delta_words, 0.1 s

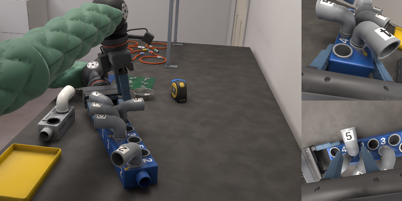R -58 336 847, 17 98 7, 34 1 -94, 40. L -100 429 888, 32 28 -91, -94 0 -34, 75. Camera 461, 1 39 92, 100 -4 0

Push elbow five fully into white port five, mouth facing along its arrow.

R down 18 tipaway 0 L down 6 tipaway 0 close 10
